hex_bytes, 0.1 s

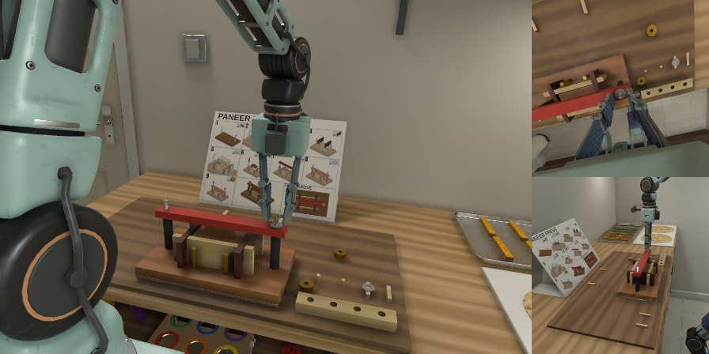R 31 296 603, 0 100 0, 97 0 -26, 29. Base. Camera 466, 1 35 94, 100 -3 0

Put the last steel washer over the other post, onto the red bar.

7FF8197A8800800800CA9800800800
